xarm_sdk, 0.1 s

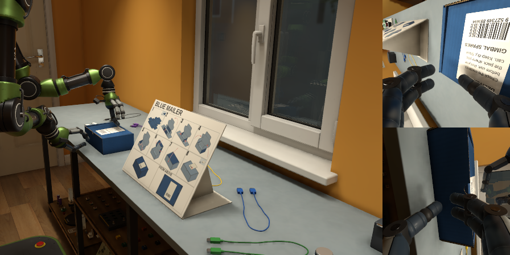R 349 -14 46, 92 19 -34, 35 0 94, 11, tips 0 -14 145, 12 14 146, -12 14 146. L 510 -27 124, -1 -77 -64, 1 64 -77, 33, tips 0 26 146, 12 -24 147, -12 -24 147. Base. Camera -101 -1456 533, 56 78 -28, 82 -57 2
right.set_servo_cartesian([349.3, -13.7, 46.3, 109.9, -4.1, 100.5])
right.set_gripper_position(76)
right.move_thumb(0.0, -14.5, 145.1)
right.move_index(11.5, 13.8, 146.3)
right.move_middle(-11.5, 13.9, 146.3)
left.set_servo_cartesian([510.1, -27.1, 124.3, -129.8, -0.2, 179.1])
left.set_gripper_position(225)
left.move_thumb(0.0, 26.2, 145.5)
left.move_index(11.5, -24.2, 146.8)
left.move_middle(-11.5, -24.3, 146.5)
base.move(0.0, 0.0, 0.0)

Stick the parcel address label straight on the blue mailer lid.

right.set_servo_cartesian([349.0, -13.7, 46.2, 110.0, -4.1, 100.5])
right.move_thumb(0.0, -14.6, 145.1)
right.move_index(11.5, 13.4, 146.2)
right.move_middle(-11.5, 14.0, 146.2)
left.set_servo_cartesian([519.1, -27.0, 124.5, -130.0, 0.0, 179.3])
left.set_gripper_position(223)
left.move_thumb(0.0, 25.9, 145.4)
left.move_index(11.5, -24.3, 146.8)
left.move_middle(-11.5, -24.1, 146.5)
